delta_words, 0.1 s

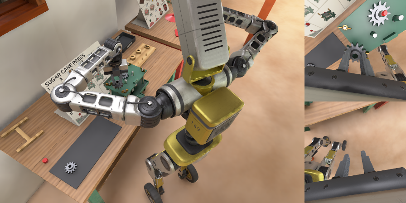R 307 667 929, 0 100 1, 50 0 86, 30. L -142 724 686, 0 100 -1, 98 0 22, 25. Base. Camera 975, 4 79 61, 100 -5 0

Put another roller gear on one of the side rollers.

R right 0 L right 21 down 1 away 36 tipaway 1 ccw 3 close 25 B500500500
